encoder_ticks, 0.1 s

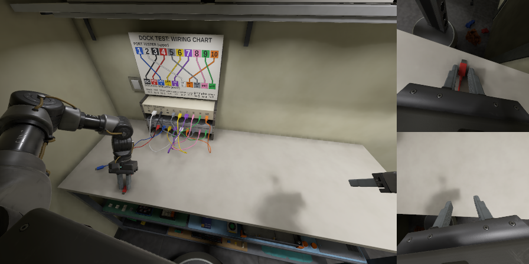R joints 129 71 -123 128 -65 -3 -55, 473 -400 245, 41 14 -90, 34 -94 1, 50. L joints 91 54 -131 97 -70 22 141, 322 438 17, -53 -13 -84, -23 97 0, 25. Torso joints 809. Base. Camera 129 24 650, 70 21 -69, 29 -96 0
3514,2856,645,3504,1309,2010,1426,50,3078,2666,559,3155,1256,2302,3653,25,809,0,0,2048

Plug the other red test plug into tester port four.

3514,2856,645,3504,1309,2010,1426,50,3077,2666,559,3155,1257,2302,3654,0,809,0,0,2048
